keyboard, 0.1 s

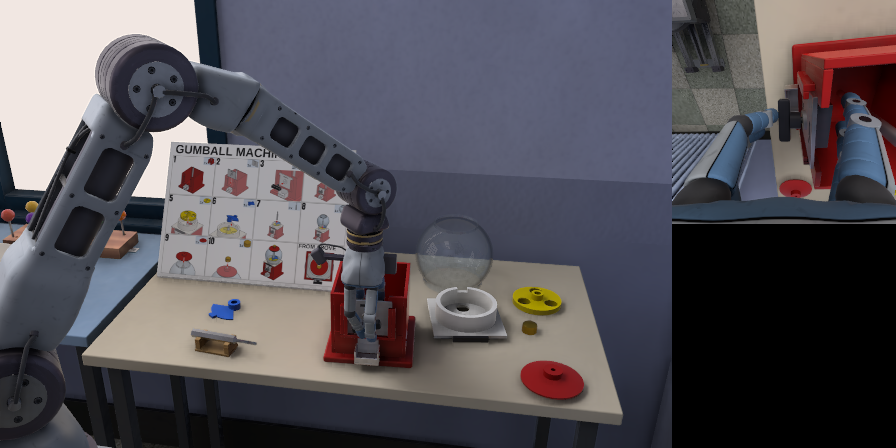R 40 629 980, -1 100 -3, 20 3 98, 71, tips 0 -14 151, 18 73 148, -18 73 148, -18 -32 144. Base. Camera 728, -1 41 91, 100 1 0

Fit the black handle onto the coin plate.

> r1 s1 x1 ring 0 1 1
